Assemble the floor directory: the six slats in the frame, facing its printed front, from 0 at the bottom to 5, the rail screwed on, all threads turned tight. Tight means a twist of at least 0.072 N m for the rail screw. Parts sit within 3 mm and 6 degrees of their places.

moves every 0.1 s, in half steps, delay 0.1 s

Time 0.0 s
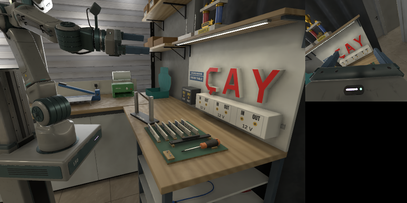C515 R496486384597507523518544412110e364457411

hold
B499500497
B497500488
B494500474
R498500498 B491500460
B488501448
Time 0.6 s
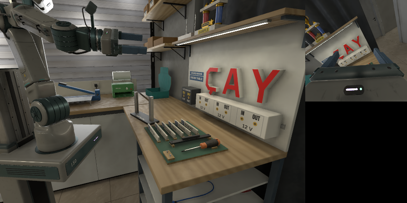C515 R494486379598507519514544411110e364457411

B486501439
B484501430
B483501425
R500500498 B482501419
B481502417
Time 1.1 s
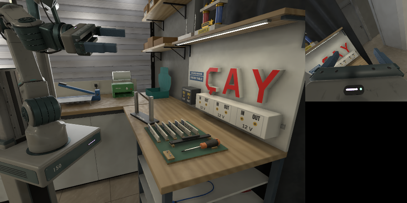C515 R478486354600507496493544410110e359457415

B481502416
B481502419
B482502424
B483501430
B486501438
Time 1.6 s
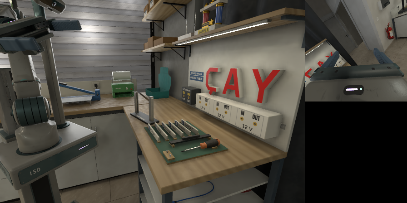C515 R451486330594507468468544416110e355457422

B488501448
R502500500 B491501458
B493501471
R502500502 B496501485
B501500492
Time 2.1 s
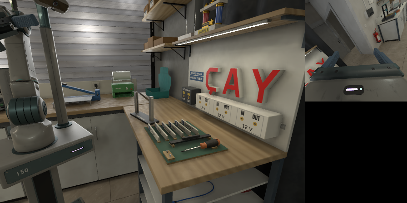C515 R434486320588507454455544422110e353457426

B510500485
B521500467
B532499447
R501500494 B539498432
R499500496 B544497424
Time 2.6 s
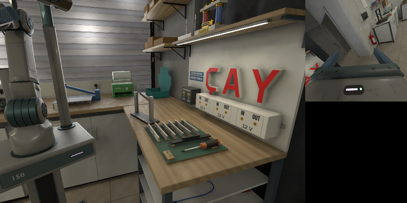C515 R431486307583507445448544427110e358457422

B545497422
B544497426
B539497434
B531498447
B521499465
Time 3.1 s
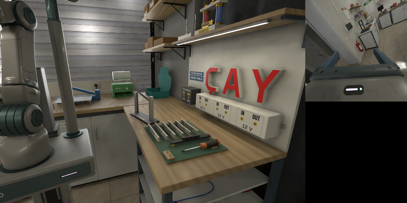C515 R417486275567507427432544442110e375457404

R499498504 B510499485
R501498504 B503499501
B501499512
B504499520
B507499528
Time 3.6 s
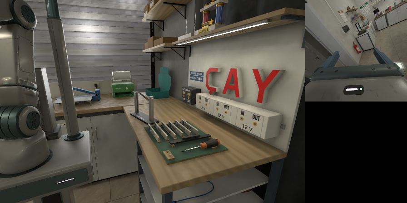C515 R415486270565507425430544444110e378457399

R502502498 B509500535
R502500500 B511500542
B513500549
B515500555
B516500562
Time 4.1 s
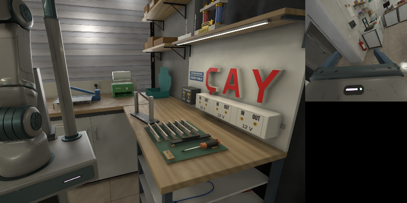C515 R433486272575507434438544435110e378457395

R502500502 B517500568
B519501574
B520501579
B521501584
B522501587
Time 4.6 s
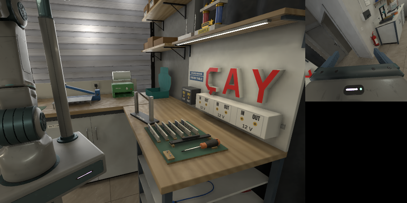C515 R463486281589507454456544422110e380457388

B523502590
B524502593
B524502594
B524502594
B524502594
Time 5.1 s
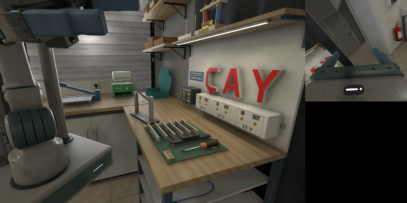C515 R496486302598507483482544412110e384457379

B524502593
B523502591
B522502589
B522502585
B521502581
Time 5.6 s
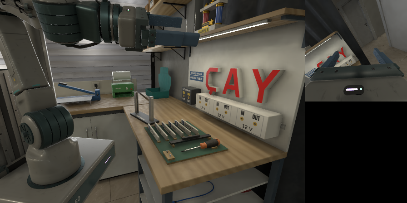C515 R521486333599507514510544411110e391457371

B520502576
R500500500 B519502572
B518502565
B516502558
B514501551
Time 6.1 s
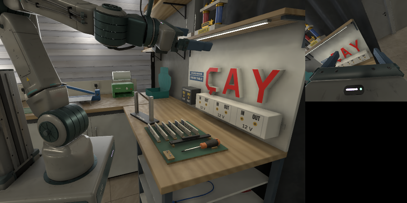C515 R534486363592507539532544416110e399457367

B512501544
R500500498 B510501538
R500500498 B508501531
B506501523
B504501514
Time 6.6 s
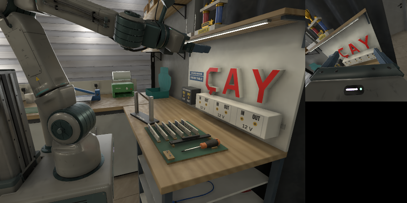C515 R538486380586507551544544421110e404457365

R500500498 B501501507
hold
hold
hold
hold
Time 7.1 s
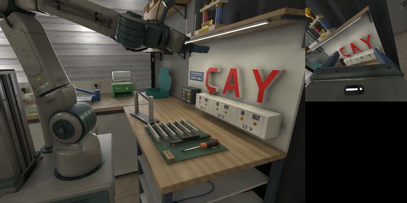C515 R538486382585507553545544422110e405457365

R500496500 B500500500
R500486500e500486500
R500468500e500468500
R500454500e500456500
R500448500e498456500
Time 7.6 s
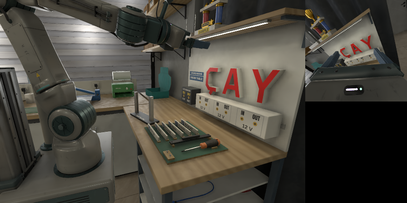C515 R538481383585507553545544422110e405454365

R500450500e498458500
R500460500e500456500
R500478500e504462501
hold
R500500500
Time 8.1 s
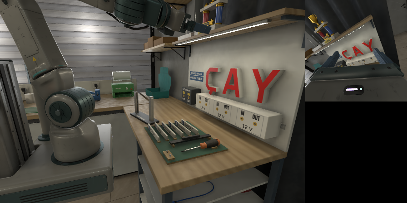C515 R538472383585507553545544422110e404443365

hold
hold
hold
R495506505494494501460
R485516513488488499460
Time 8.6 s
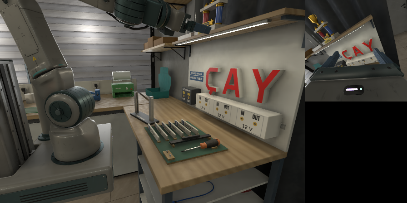C515 R538472383584507553545543422110e405443365

R475526519482480500460
R470532524477474501460
R467536528473470502465
R465540529473470500500
R463542529473470500500
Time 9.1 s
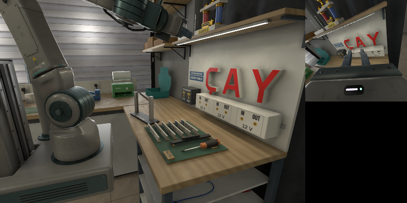C515 R531479388572519567560529426027e405443364

R463544527473470500500
R463544527471470502500
R463544527471470502500
R463546527471470502500
R464548525473470500500
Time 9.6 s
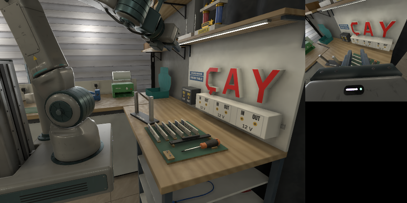C515 R521490395553537576578513439027e407442364

R464548523473470500500
R462548522473470502500
R462550522471470502500
R462552524471468502500
R464552523473468500500
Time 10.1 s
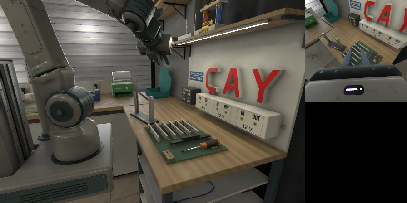C515 R512503401533556576592501460027e410441363

R465552521473470500500
R463554518473472502500
R463554520471470502500
R463556520471470500500
R465556519473470500500
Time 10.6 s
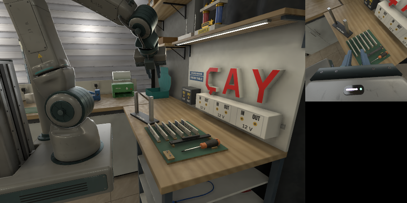C515 R503517407513574566599495486027e413440363

R463558518473470502500
R465558519473470502500
R465558517471470500500
R465556517473470500500
R468554515475474501500
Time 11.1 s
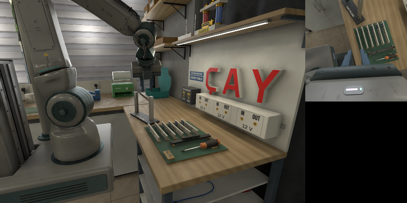C515 R494531411497588548599496514027e419439364

R475548513477476501500
R480536508484482500500
R487522505490488500500
R493510503
hold
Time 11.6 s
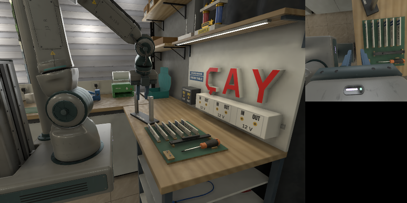C515 R488541414490594533595500531027e426438366

R500500500
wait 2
R510512512
R523526528
R537542545
R545552555
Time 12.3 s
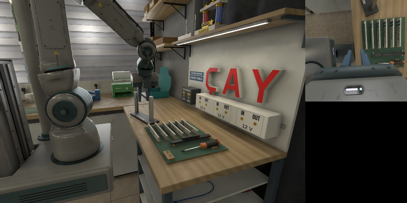C515 R491545418490594533595500530027e431438367

R548558562
R551560565500500500500
R553562565
R555562566500502500500
R553562567
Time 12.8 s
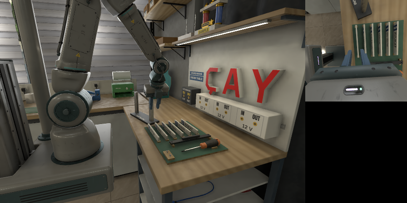C515 R504560433489594532595501531027e459441374

R553562567
R551564565
R550566560
R544566553
R534560540
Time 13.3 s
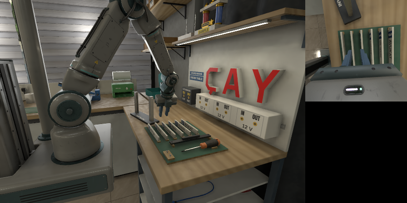C515 R517576450489594532595501530027e482453387

R523550526
R511536513
R505520505
hold
hold
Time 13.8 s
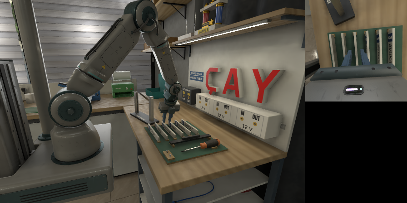C515 R521586455489594532595500530027e492462394

hold
hold
R498514500
R498532500
R498544500
R500544500
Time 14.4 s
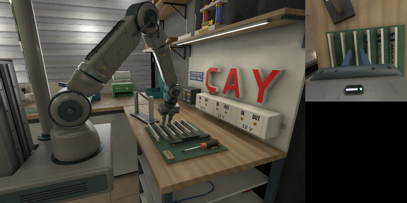C515 R521590454490594532595500530027e493463394

R500536500
R500526500
R500514500
hold
R500500500
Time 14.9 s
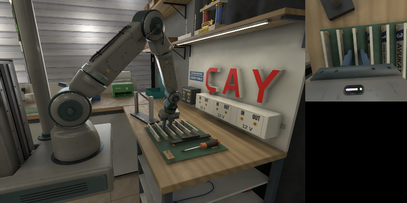C515 R521597455490594532595500530027e498468396

R498500500500500500474
hold
R500500500
R500500500
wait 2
R500478500
R500452500
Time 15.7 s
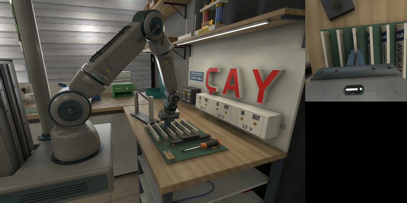C515 R520597455490594532595500530007e498469396

R500422500500496500500e460456479
R498406500500494500500
R500394498500492500500
R498388500500492500500
R498386502500492500500
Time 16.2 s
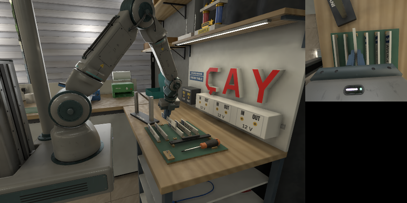C515 R520578455489594532594500533007e487458391

R497386503500492500500
R491392514500490502500
R479400530500490502500
R461432557500490500500
R446466578500490500500
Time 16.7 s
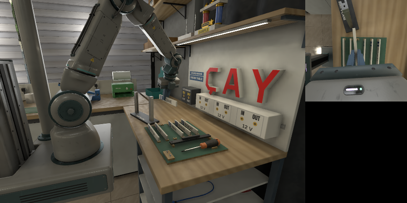C515 R518550457486594531592501540007e474449386

R438492593500490500500
R438500595500490500500
R436500594500492500500
R436500592500492500500
R434500594502492500500
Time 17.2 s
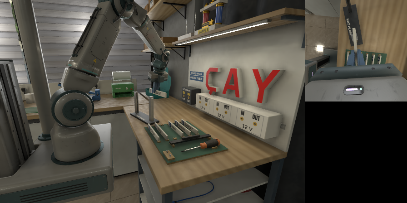C515 R504546479483594529588501548007e471451396

R436500594502492500500
R436498592502492500500e500528555
R439500589500492500500e500530555
R446504578500494500500
R455506564500494500500
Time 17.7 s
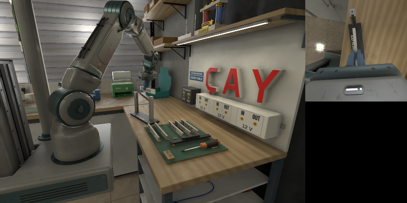C515 R487546503481594528584501554007e471457410

R470510542
R482512525502498500500
R493514511
R497510505
hold
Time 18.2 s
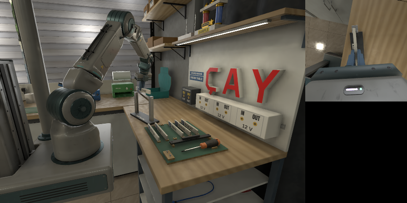C515 R480549514480594528582501557007e470462418

hold
hold
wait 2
R500502500
R500506500498500500500
R500510502498500498500
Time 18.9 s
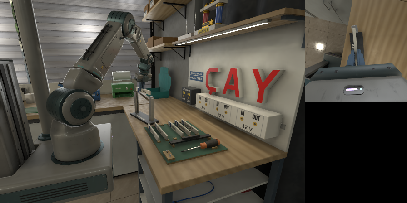C515 R480550514480594528582501557007e470462418

R500510502
R500510502
R500510500498500500500
R500510500
R500510500
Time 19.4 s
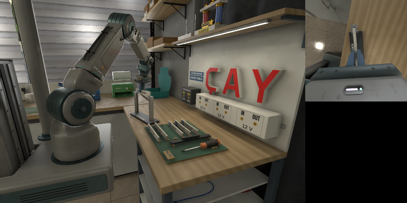C515 R480553514481595526582501557007e470463420

R500506500
hold
hold
R500522500
R500546500
R500572500
